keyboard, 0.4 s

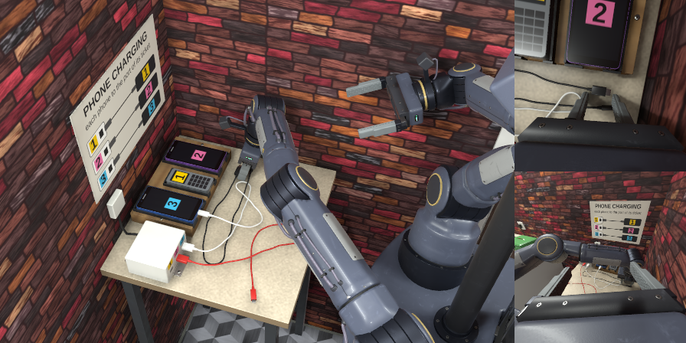R 213 815 929, -96 25 -9, -11 -7 99, 110. L -28 1132 1061, -25 97 6, 25 0 97, 43. Camera 1997, 0 73 68, 100 0 0

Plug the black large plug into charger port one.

L> a4 r26 s3 e19 j1 x4
